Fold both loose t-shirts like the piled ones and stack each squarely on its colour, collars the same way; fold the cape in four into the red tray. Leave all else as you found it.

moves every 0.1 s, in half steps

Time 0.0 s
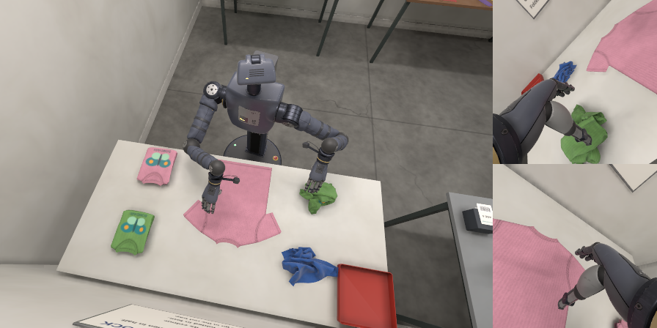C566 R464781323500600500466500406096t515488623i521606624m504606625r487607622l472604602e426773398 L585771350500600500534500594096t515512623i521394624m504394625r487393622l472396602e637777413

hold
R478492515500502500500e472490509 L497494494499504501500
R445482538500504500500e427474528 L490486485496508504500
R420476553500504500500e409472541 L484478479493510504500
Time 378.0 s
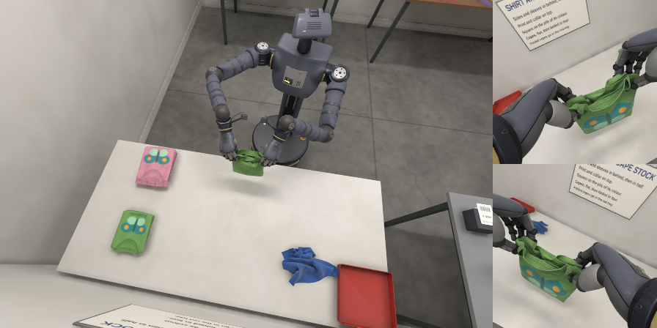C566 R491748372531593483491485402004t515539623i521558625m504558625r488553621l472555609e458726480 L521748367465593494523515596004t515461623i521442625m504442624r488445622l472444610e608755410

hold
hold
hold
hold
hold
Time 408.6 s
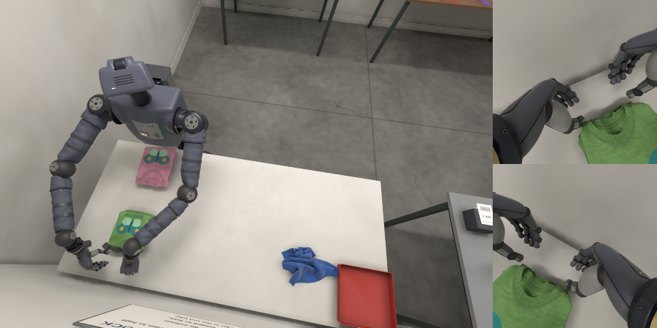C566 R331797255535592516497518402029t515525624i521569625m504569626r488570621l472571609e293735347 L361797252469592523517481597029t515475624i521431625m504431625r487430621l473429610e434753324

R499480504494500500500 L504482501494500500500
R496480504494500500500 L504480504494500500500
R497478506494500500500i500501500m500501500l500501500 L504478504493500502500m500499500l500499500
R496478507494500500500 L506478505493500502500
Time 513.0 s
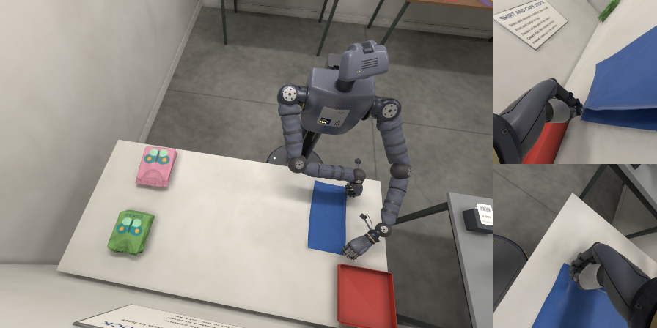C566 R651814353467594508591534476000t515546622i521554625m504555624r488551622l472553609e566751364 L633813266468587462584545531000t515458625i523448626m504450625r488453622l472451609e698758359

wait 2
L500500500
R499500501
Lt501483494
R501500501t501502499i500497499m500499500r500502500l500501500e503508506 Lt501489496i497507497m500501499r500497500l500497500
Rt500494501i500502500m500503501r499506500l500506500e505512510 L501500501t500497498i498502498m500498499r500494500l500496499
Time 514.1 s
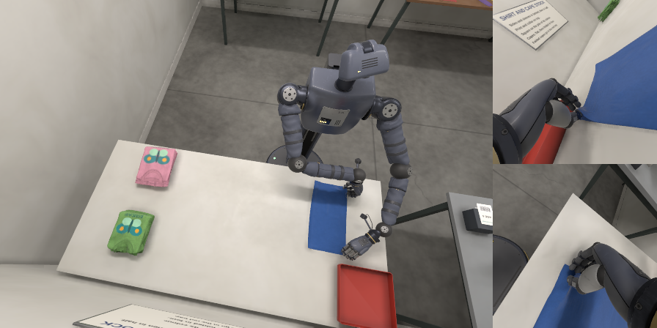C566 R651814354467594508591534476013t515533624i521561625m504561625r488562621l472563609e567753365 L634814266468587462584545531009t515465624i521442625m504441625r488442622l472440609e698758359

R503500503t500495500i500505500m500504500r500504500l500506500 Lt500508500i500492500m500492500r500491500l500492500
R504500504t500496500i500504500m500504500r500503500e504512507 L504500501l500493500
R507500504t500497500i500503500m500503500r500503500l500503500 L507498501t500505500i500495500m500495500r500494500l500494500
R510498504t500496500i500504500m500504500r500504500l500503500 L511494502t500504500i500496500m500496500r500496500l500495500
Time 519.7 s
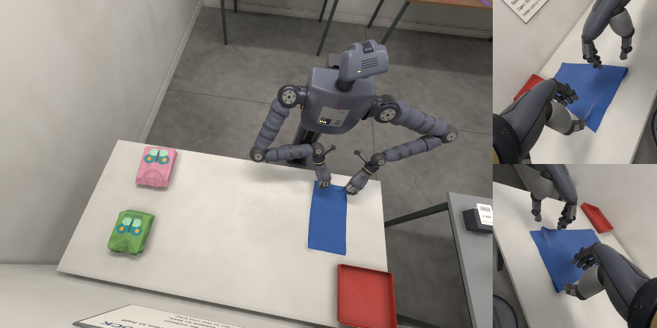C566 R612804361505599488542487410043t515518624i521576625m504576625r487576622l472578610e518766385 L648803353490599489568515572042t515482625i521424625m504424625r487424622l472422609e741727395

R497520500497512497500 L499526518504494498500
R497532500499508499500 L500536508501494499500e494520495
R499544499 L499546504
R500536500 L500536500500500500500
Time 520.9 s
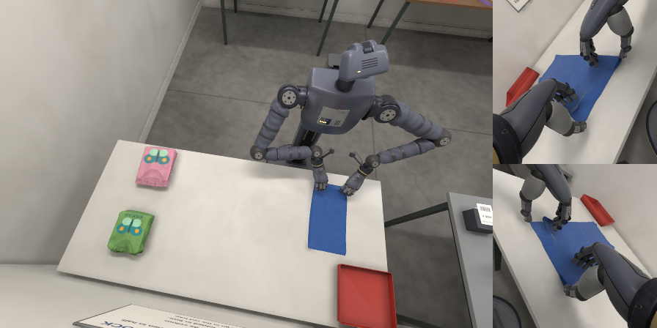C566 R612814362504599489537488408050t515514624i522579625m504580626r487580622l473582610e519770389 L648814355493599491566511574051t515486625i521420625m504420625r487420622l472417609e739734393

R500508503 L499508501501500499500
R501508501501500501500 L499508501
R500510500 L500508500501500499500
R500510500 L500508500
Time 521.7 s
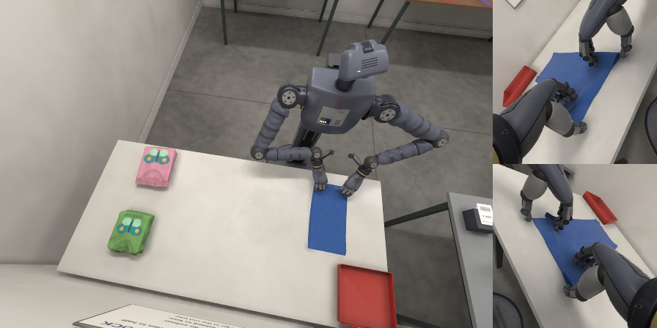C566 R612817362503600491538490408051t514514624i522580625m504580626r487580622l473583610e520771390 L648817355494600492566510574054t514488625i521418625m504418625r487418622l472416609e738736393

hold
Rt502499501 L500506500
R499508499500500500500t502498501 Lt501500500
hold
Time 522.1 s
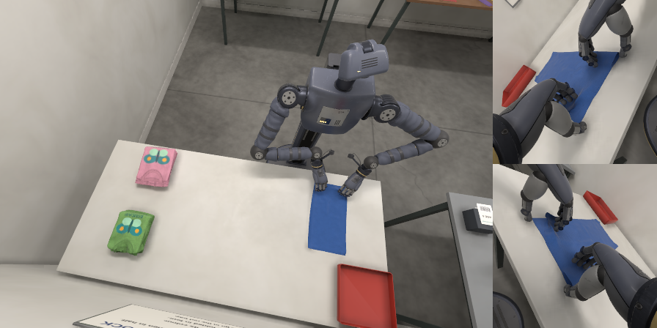C566 R612817362503600491538491408051t514514624i522580625m504580626r487580622l473583610e520771390 L648817355495600493566509574054t514488624i521418625m504418625r487418622l472416609e738736393

hold
R499508499500500500500t502500500i499499500m500499500r500499500l500499500 L500506497500500500500t501499500i500501500r500503500l501503500
R500508497501500501500t501500500i499500500r500498500l500498500 L498504496503500500500t501500500
R501506496503500503500t501505500i500498500m500498500 L498504496504500498500t501495500i500503500m500501500r500506500l500506500
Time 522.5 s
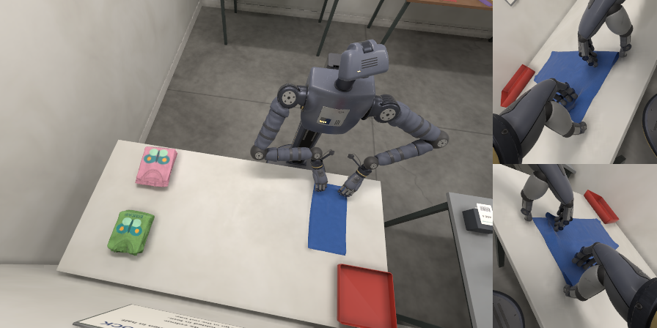C566 R612817362503600493538492408050t514514624i521580625m504580626r487579622l473582610e520770389 L647817355495600495566507574054t514488624i521419625m504418625r487420622l473418609e738737392

R501506496504500501500t501510499i500495500m500497499r500497500l500497500 L496504496t501490499i500505500m500503499l500504500
R500504494t502515498i500493499m500496499e501496493 L496502496t501485498i500506499m500504499
R500504494t501511499r500497500l500496500e501496493 L497502494t501489499i500505500r500502500l500502500
R500502494t501510498i500494499m500496499r500494500l500493500 L497500494t501489499i500506500m500505500r500504500l500504500
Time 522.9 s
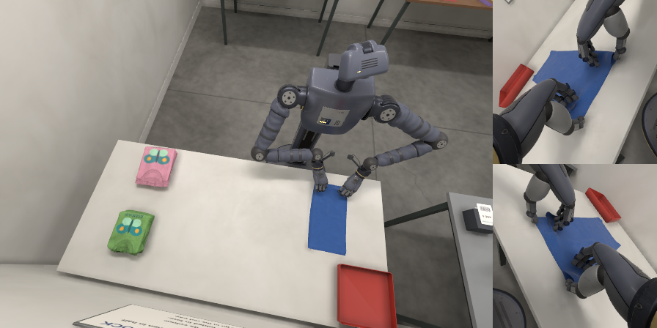C566 R612818361502600495538494408033t515526623i521573624m504576625r487576622l473578610e520770388 L647817354496600495566506574037t515476623i521425625m504422624r487424622l472422609e737738391

R501500496t500504500m500496500r500493500l500493500 L496500496t501491499i500506500m500506500r500505500l500505500
R501500496t500506499i500495500m500495500r500494500l500494500 L497500497t500492499i500506499m500506500r500505500l500505500
R501500496t500502500i500498500r500496500 L497500497t500493499i500506499m500506500r500505500l500505500
R501500496t499493502i500501501m499499501r500501500l500501500 L497500497t500495499i500505499m500505500r500505500l500505500
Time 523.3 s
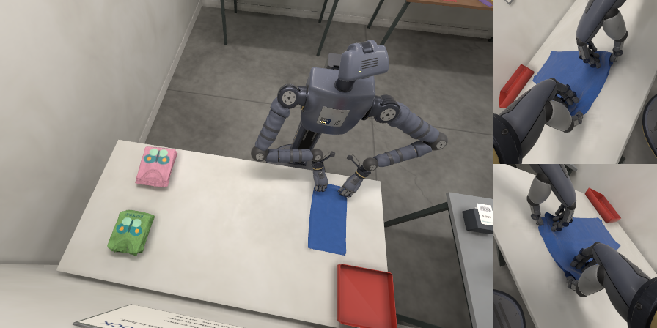C566 R613818360502600494538494408023t516531622i521568624m504571624r487569622l472571610e520770388 L646817354496600495566506574020t516467622i521433624m504429625r487431622l472429609e737738391

Rt500497502r500498500l500498500 L497500497i500504500m500504500r500504500l500504500
R503500497t500504500i500498500m500499500r500497500 L497500497t500497500i500504500m500504500r500504500l500504500
R500502497499500501500i500496500l500496500 L497500497t500498500r500503500l500503500
R501502496t501511497i500493499m500496499r500497500l500497500 L498500496t500497500i500504500m500503500r500503500l500503500
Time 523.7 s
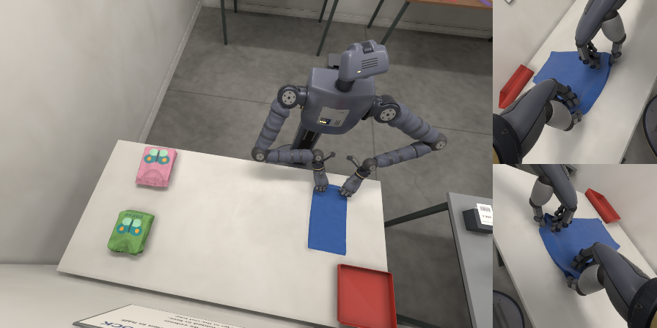C566 R613818360502600494538493408020t516533623i521567625m504570625r487567622l472569610e521770387 L646817353496600495566506574013t516463622i521437624m504434625r487435622l472433609e736739390

R501500496t500506499i500496500r500497500l500497500 L498500496t500496499m500503499r500503500l500503500
R501500496499500499500t500506498i500496499m500497499 L497500497t500495499i500504499m500503499r500503500l500503500
R501500496t500505499i500496499m500497500r500498500l500498500 L497500497i500504499m500503500r500503500l500503500
R501500496t500505499i500496499m500497500r500498500l500497500 L496500496497500500500t500497499m500503500r500503500l500503500
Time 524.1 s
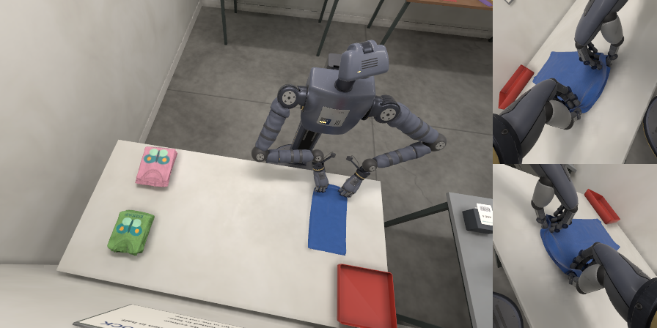C566 R613818359502600493538493408008t516540621i521562624m504566624r487564622l472566610e521770387 L645817352496600495566507574004t516459621i521441623m504437624r487439622l472437609e736739390

R503498497r500498500 Lt500498500
R503498497499500499500t500503500i500498500m500497500r500497500l500498500 L497500497t500497500i500502500m500502500r500502500l500502500
R501498496t500503500i500498500l500498500 L497498497m500502500r500502500
R501500496t500503499i500498500m500498500r500498500 L497498497t500497499i500502500m500502500r500502500l500502500
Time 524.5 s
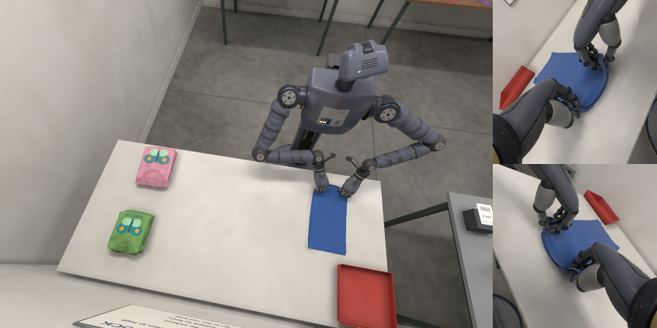C566 R614817358503600492538492408002t516544621i521559624m504563624r487561622l472563610e521770387 L644817351496600494566507574001t516457621i521442624m504440624r487442622l472439609e736740390

R501500496t500503499i500497500m500497500r500497500l500497500 L497500497499500501500t500497499i499503500m500503500r500503500l500503500
R501500496t500503499 L496500496i499504499
R501500496497500500500i500496499 L497500497t500496499
Rt500504499m500498499r500498500l500498500 Li500504499m500502500r500501500l500501500
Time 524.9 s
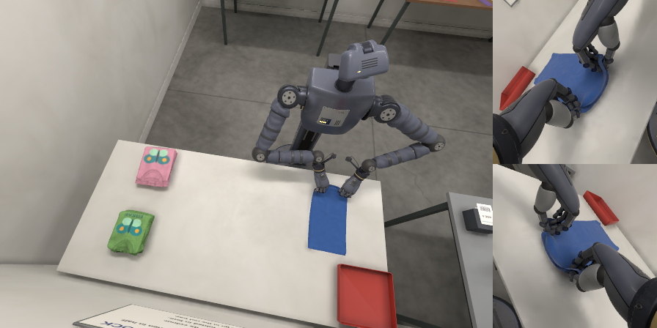C566 R614817357503600491538491408001t516544621i521558624m504561625r487558622l472561610e522770387 L644817351495600493566508574000t516457621i520443624m504441624r487444622l472442609e735740390

R500500500i500496499 Lr500501500
Rm500498499 Lt501495499i500505499l500501500
Rt501505498r500499500 Lm500502499r500502500l500502500
Rm500498500l500499500 Lt500494498i500506498m500503499
Ri499496499
L500502500r500501500
Rr500499500 Lt500494498l501501500
Rt501506498i500495498
Rl501499500 L500502500
hold
Rm500498500
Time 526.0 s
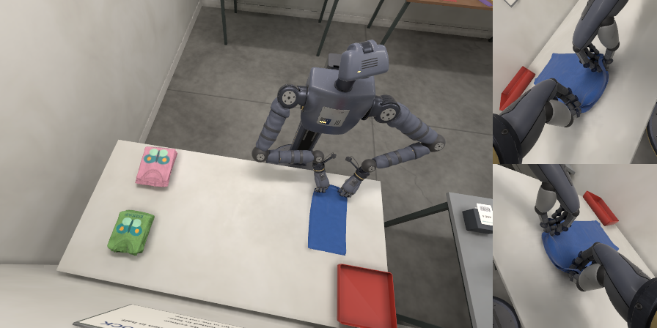C566 R614817357503600491538491408000t516544622i521558624m504560624r487556622l473558610e522770387 L644817351495600493566508574000t516457622i521443625m504443625r487447622l473445609e735740390

R500498500
R500496500 L500498500
R499494499 L501496499
R499494499r500499500 L503494500t500493498m500503499
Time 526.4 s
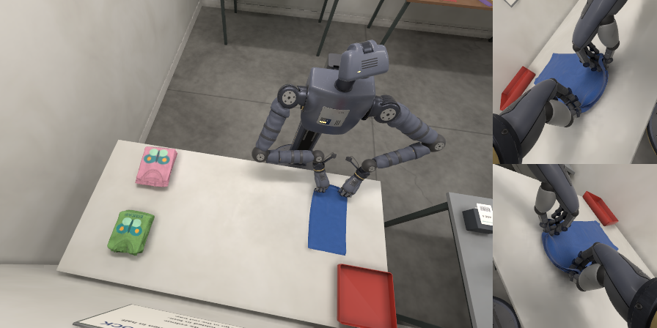C566 R614816357503600491538491408000t516544622i521558624m504559625r487556622l473557610e522769387 L644817351495600493566508574000t516457622i521443625m504443625r487447622l473445609e736740390

R497490497 L501490499i499507498
R497484497 L500484497r500501500
R497482497 L501480496l500501500
R497482497 L501480496t501492497i500508498m501503499
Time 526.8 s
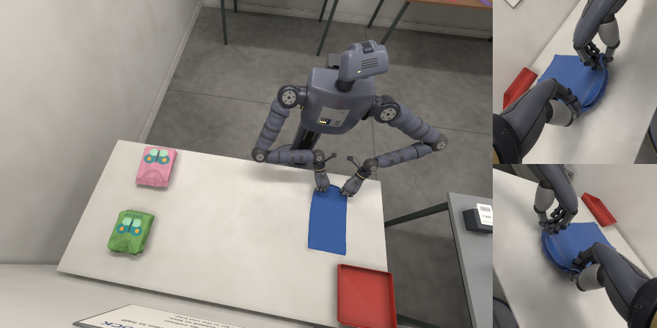C566 R613813356503600491538491408000t516544622i521558624m504559625r487555622l473557610e521769386 L644813350495600493566508574000t516457622i520443625m504444624r487448622l473446609e736738389

R496480496 L501480496r500501500
R497480494e497488489 L501480496
R497480494 L500478494m500503499r500501500l500501500
R498478493 L500478492
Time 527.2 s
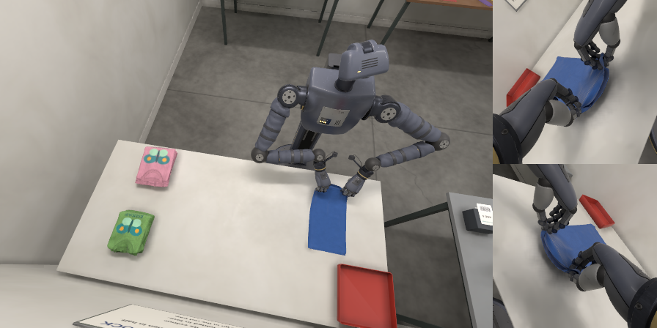C566 R613809355503600491538491408000t516544622i521558624m504559625r487555622l473557610e520766384 L644809349495600494566508574000t516457623i521444626m504444625r487448622l473446609e737736389

R497476492 L501478490
R495476490 L500476489i499508497
R495478490 L498476490
R497478489 L498476490
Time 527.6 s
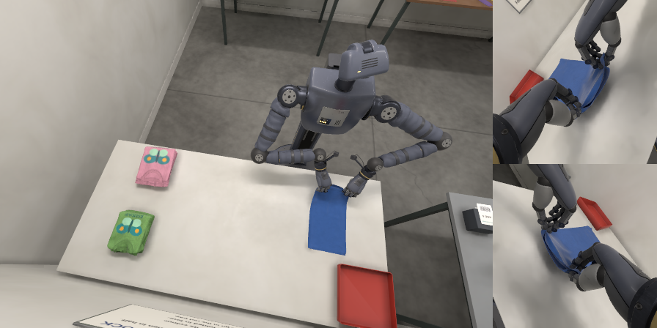C566 R612804353503600491538491408000t516544622i521558624m504559625r487555622l473557610e520765382 L644804347495600494566508574000t516457623i521444626m504445625r487449622l473447609e737733388

R495476490 L501478490t501491497
R495476490 L501478490
R497478489 L501476490m500503499
R497478489e500486486 L500476489r500501500
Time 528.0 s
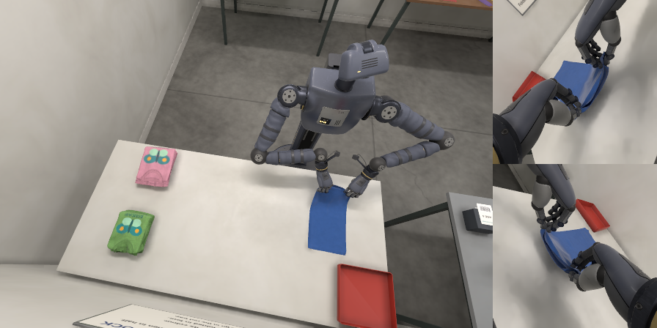C566 R611799350503600491538491408000t516544622i521558624m504559625r487555622l473557610e520763380 L644798345495600493566508574000t516457623i521443626m504445625r487449622l473447609e738731388

R498482493e498486487 L500482492l500501500
R497490497 L500492497
hold
hold
L500500500
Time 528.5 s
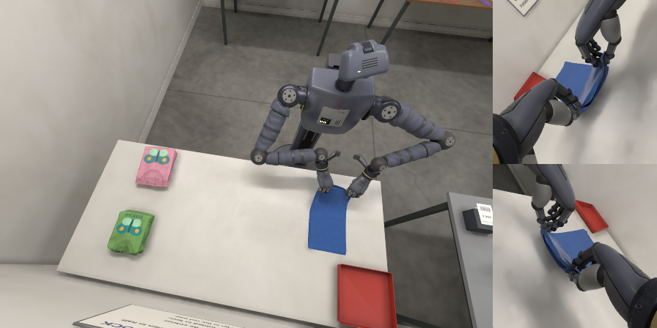C566 R611797350503600491538491408000t516544622i521558624m504559625r487555622l473557610e519761379 L644797344495600493566508574000t516457623i521443626m504445625r487450622l473448609e738730387

R498494493 L498492493499500501500
R495480479497500500500 L497480480496500502500
R493470469496500502500 L495470470
R492468468496500502500 L495466468494500500500
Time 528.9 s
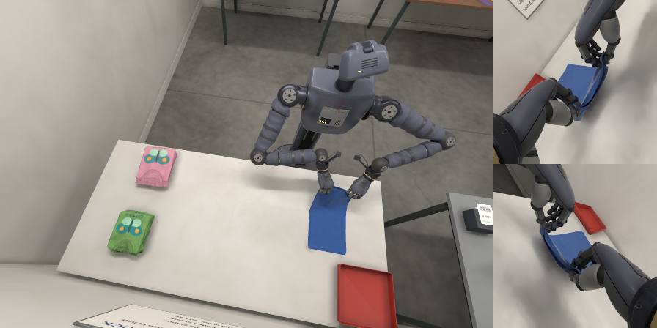C566 R610793346503599490538489408000t516544622i521558624m504559625r487555622l473557610e519759377 L643793340494599492566510574000t516457623i521443626m504445625r487450622l473448609e738730386

R492466468494500500500 L495466468494500500500
R492466468494500500500 L495468468494500500500
R492466468494500500500 L495468468494500500500
R493468466496500502500 L496466469496500502500
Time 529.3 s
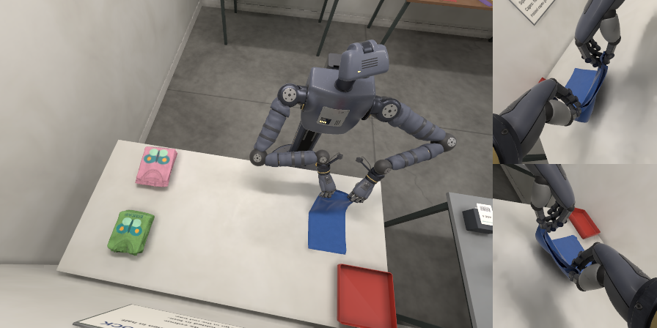C566 R609786339502599486538486409000t516544622i521559624m504559625r487555622l473557610e518755374 L642786333494599487566513574000t516457623i521443626m504445625r487450622l473448609e737729383

R495468468494500503500 L496466469496500502500
R493468469493500502500e497474483 L496468469494500500500
R493466469494500500500 L496468469494500500500
R493466469494502500500 L495466470493500502500
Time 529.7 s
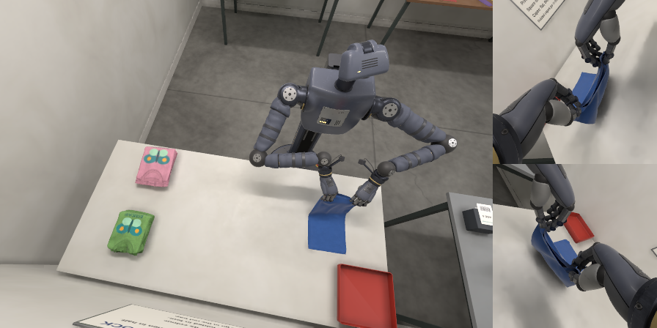C566 R608779332501598482538483409000t516544622i521559624m504559625r487555622l473557610e518750371 L641779326493598484566516573000t516456623i521443626m504445625r487450622l473448609e736728381

R493466469494500500500 L496466469e497488486
R493466469496500502500 L496466469496500502500
R495466468496500502500 L496468469494500500500
R495468468494500500500 L496468469494500500500
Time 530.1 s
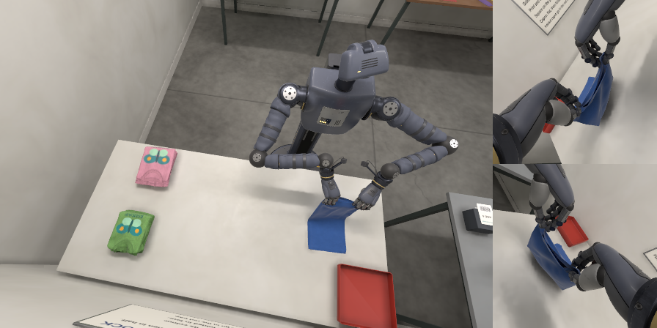C566 R607772325501598478538480410000t516544622i521559624m504559625r487555622l473557610e518745368 L640772319492598480566520572000t516456623i521443626m504445625r487450622l473448609e735727377

R495468468494500500500 L496468469496500502500
R492468468496500502500 L496468469496500502500
R493468466496500502500 L498468468494500500500
R493466463494500500500 L496468466494500500500
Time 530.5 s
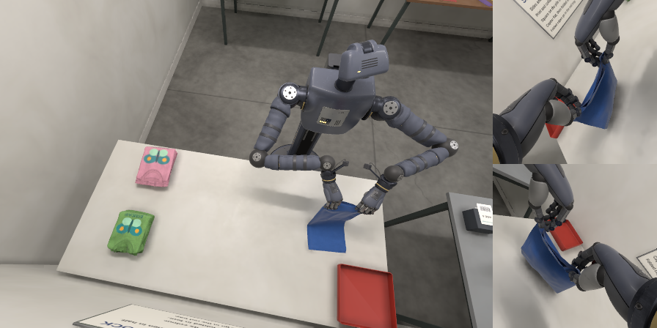C566 R605765317500597475538477411000t516544622i521559624m504559625r487555622l473557610e518741366 L639765312492597477566523571000t516456623i521443626m504445625r487450622l473448609e733726374

R493468466494500500500 L495468468496500502500m500503499
R493468466494500500500 L496466466494500500500
R493466466496500502500e500474489 L496468466494500500500
R495468465496500502500e500472489 L498468468494500500500t500491497
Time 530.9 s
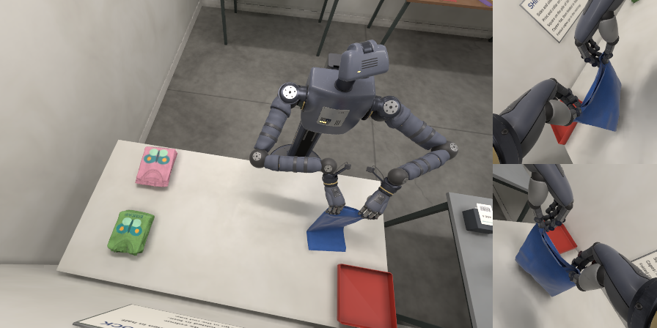C566 R604758310500596472538474411000t516544622i521559624m504559625r487555622l473557610e518737364 L638758305491596473566526571000t516456623i521443626m504445625r487450622l473448609e730726370

R495468465494500500500 L498468468496500502500
R495468468494500500500 L496466469496500502500i500510497
R495466470496500502500 L498466470494500500500m501503499r500501500
R496466472496500502500 L501466470494498500500t500491496
